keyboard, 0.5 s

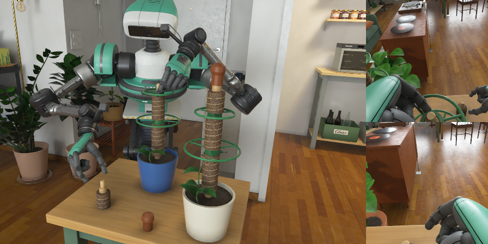R -252 418 768, 53 77 -37, -56 -1 -83, 37, tips 15 10 125, 15 80 125, 6 44 74, -10 40 66, -21 39 60. L -67 178 885, -48 87 0, 0 0 100, 22, tips 16 -20 124, 15 -69 126, 7 -45 63, -10 -43 56, -22 -42 51. Base. Camera 516, 1 30 95, 100 -4 0

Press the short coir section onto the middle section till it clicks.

R> d21 f30 s13 x10 thumb 0 5 0 index 0 -6 0 L> d19 r27 z19 thumb 0 15 0 index 0 -18 0 middle 0 0 6 ring 0 2 4 little 1 2 5
